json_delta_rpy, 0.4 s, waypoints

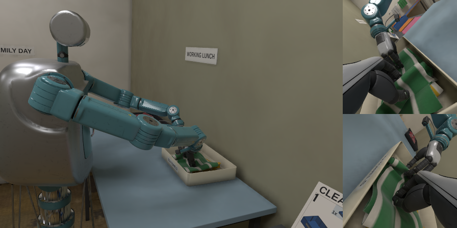R 595 31 24, 25 5 -97, 2 100 6, 0, tips 14 46 123, 21 51 125, 5 48 124. L 577 142 41, 10 -15 -98, -24 96 -17, 22, tips 15 -31 124, 21 -67 125, 4 -68 125. Base. Camera 223 -1057 551, 22 94 -24, 97 -22 5

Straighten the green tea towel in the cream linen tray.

{"right": {"position": {"x": 0.5, "y": -2.9, "z": -3.9}, "rotation": {"roll": -0.4, "pitch": 0.1, "yaw": -0.1}, "thumb": {"thumb_x": 3.4, "thumb_y": 20.7, "thumb_z": -10.1}, "index": {"index_x": -1.9, "index_y": -16.9, "index_z": -8.2}, "middle": {"middle_x": -0.2, "middle_y": -7.2, "middle_z": -4.3}}, "left": {"position": {"x": 2.3, "y": -0.3, "z": 23.2}, "rotation": {"roll": 10.3, "pitch": 1.3, "yaw": 0.1}, "grip": 0.42, "thumb": {"thumb_x": 0.0, "thumb_y": 12.0, "thumb_z": 0.0}, "index": {"index_x": 0.0, "index_y": -8.0, "index_z": 1.0}, "middle": {"middle_x": 0.0, "middle_y": -6.0, "middle_z": 0.0}}, "base": {"forward": -0.1, "left": 0.0, "turn_left": 0.0}}
